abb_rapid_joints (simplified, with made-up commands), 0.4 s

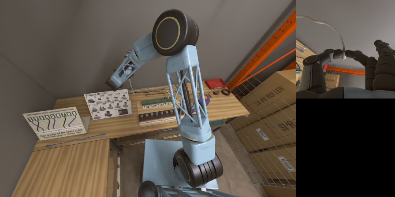R joints -20 38 36 111 65 -89 -41, 729 365 519, 94 -32 -11, 10 -3 99, 5, tips 0 -20 159, 30 93 177, 0 8 162, -30 93 177. Torso joints 661. Base. Head 3 53. Camera 14 208 1004, 60 3 -80, 5 -100 0
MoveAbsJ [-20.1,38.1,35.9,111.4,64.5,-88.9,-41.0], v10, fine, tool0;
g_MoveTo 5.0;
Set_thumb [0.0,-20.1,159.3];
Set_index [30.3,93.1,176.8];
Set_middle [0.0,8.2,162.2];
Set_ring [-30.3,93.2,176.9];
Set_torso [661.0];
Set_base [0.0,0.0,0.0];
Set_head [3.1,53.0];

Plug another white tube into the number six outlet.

g_MoveTo 0.0;
Set_thumb [0.0,-10.1,153.4];
Set_index [30.3,93.2,176.6];
Set_middle [0.0,-6.8,153.0];
Set_ring [-30.3,92.7,177.2];
